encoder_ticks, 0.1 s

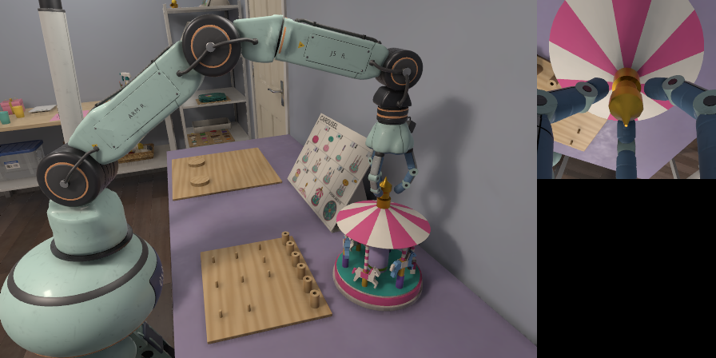R joints 13 42 59 1 74 77, 614 -141 264, 0 0 -100, -1 -100 0, 36, tips 0 -26 147, 23 13 146, -23 13 146. Torso joints 304. Base. Camera 198 -738 616, 22 88 -42, 96 -27 -5
2196,2527,2716,2062,2885,2929,36,0,-26,147,23,13,146,-23,13,146,304,0,0,2048

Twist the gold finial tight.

2196,2527,2717,2062,2885,2593,36,0,-26,147,23,13,146,-22,12,146,304,0,0,2048
